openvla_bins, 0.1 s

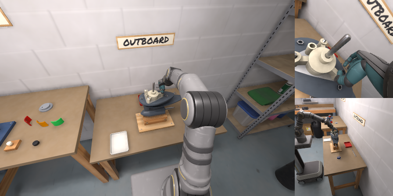R 90 -47 772, 0 73 69, -23 -67 71, 9, tips 18 23 91, 15 53 91, 5 36 62. Base. Head -12 44. Camera 805, 0 -72 -69

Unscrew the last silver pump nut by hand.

131 134 122 128 128 128 21 128 128 128 128 128 128 128 128 128 128 128 128 128 128
